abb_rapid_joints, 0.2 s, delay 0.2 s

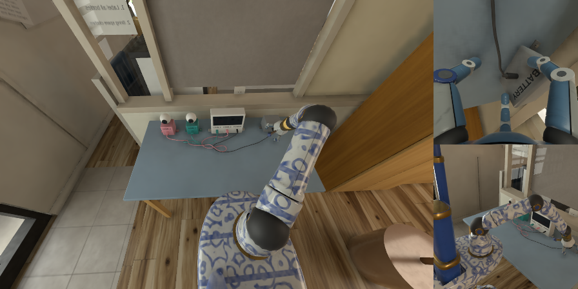R joints 38 58 7 81 35 17 -62, 644 -308 46, 52 -4 -85, 85 -7 52, 92, tips 0 -55 147, 47 23 147, -48 26 147. Torso joints 491. Base. Camera 13 144 786, 60 -5 -80, -9 -100 0
MoveAbsJ [37.7,57.8,7.0,81.4,35.1,16.7,-62.4], vmax, fine, tool0;
g_MoveTo 91.6;
Set_thumb [0.0,-55.2,146.9];
Set_index [46.6,22.6,147.0];
Set_middle [-47.7,26.0,146.6];
Set_torso [490.5];
Set_base [0.0,0.0,0.0];

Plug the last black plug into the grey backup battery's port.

MoveAbsJ [39.8,49.5,7.4,89.2,34.6,17.8,-62.6], vmax, fine, tool0;
g_MoveTo 99.5;
Set_thumb [0.0,-55.7,146.2];
Set_index [50.3,31.0,146.5];
Set_middle [-49.8,29.0,146.6];
Set_base [0.0,-0.2,0.0];
